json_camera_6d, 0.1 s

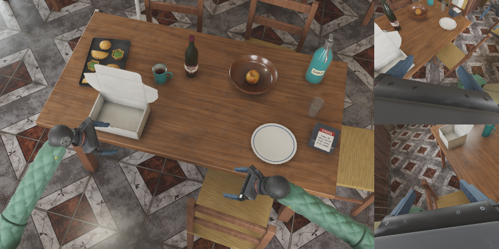R 181 232 1596, -72 2 70, 42 -79 45, 110. L -304 54 1572, 71 5 70, 33 86 -40, 110. Base. Camera 1809, 0 -50 -87
{"right": {"position": [0.181, 0.232, 1.596], "rotation": [-0.559, -0.612, -0.559, 0.418, -0.791, 0.447], "gripper": 0.110}, "left": {"position": [-0.304, 0.054, 1.572], "rotation": [0.619, -0.516, -0.592, 0.335, 0.855, -0.395], "gripper": 0.110}, "base": [0.000, 0.000, 0.000]}

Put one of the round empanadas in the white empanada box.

{"right": {"position": [0.181, 0.233, 1.597], "rotation": [-0.559, -0.612, -0.559, 0.416, -0.791, 0.449], "gripper": 0.110}, "left": {"position": [-0.276, 0.036, 1.579], "rotation": [0.638, -0.478, -0.603, 0.257, 0.871, -0.418], "gripper": 0.110}, "base": [0.000, 0.000, 0.000]}
